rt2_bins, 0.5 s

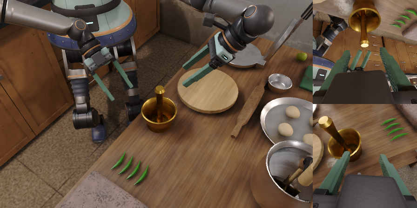R 468 84 142, 62 44 -65, 36 -90 -26, 60. L 533 279 237, -17 -62 -77, 96 -27 0, 60. Camera 1035 99 723, -64 11 -76, 19 98 -1

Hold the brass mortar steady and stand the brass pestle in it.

1 128 128 128 128 128 128 64 128 128 128 128 128 128 62
